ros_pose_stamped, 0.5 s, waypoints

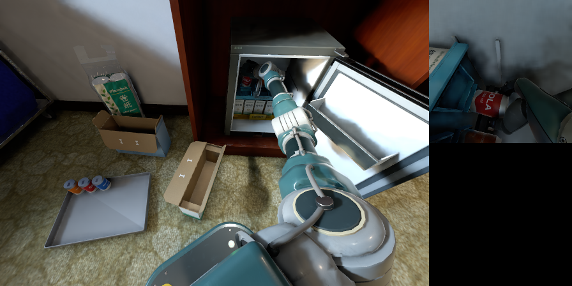R 719 -644 385, 53 -65 -55, 82 56 12, 45, tips 15 17 124, 24 78 125, 6 76 125, -10 43 56, -22 42 50. Base. Head -32 52. Camera 116 -43 828, 52 -32 -79, -53 -85 0
pose: {position: {x: 0.7191, y: -0.6443, z: 0.3846}, orientation: {x: 0.437, y: 0.765, z: -0.171, w: 0.442}}
gripper: {position: 0.0451}
thumb: {thumb_x: 0.0146, thumb_y: 0.0170, thumb_z: 0.1241}
index: {index_x: 0.0238, index_y: 0.0783, index_z: 0.1253}
middle: {middle_x: 0.0062, middle_y: 0.0758, middle_z: 0.1252}
ring: {ring_x: -0.0098, ring_y: 0.0429, ring_z: 0.0563}
little: {little_x: -0.0219, little_y: 0.0415, little_z: 0.0505}
base: {forward: 0.0000, left: 0.0000, turn_left: 0.000}
head: {pan: -0.558, tilt: 0.907}

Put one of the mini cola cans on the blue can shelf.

pose: {position: {x: 0.7155, y: -0.6472, z: 0.3832}, orientation: {x: 0.437, y: 0.765, z: -0.171, w: 0.442}}
gripper: {position: 0.0484}
thumb: {thumb_x: 0.0142, thumb_y: 0.0146, thumb_z: 0.1244}
index: {index_x: 0.0235, index_y: 0.0806, index_z: 0.1257}
middle: {middle_x: 0.0062, middle_y: 0.0769, middle_z: 0.1252}
ring: {ring_x: -0.0099, ring_y: 0.0430, ring_z: 0.0563}
little: {little_x: -0.0216, little_y: 0.0416, little_z: 0.0504}
base: {forward: 0.0000, left: -0.0001, turn_left: 0.000}
head: {pan: -0.556, tilt: 0.906}
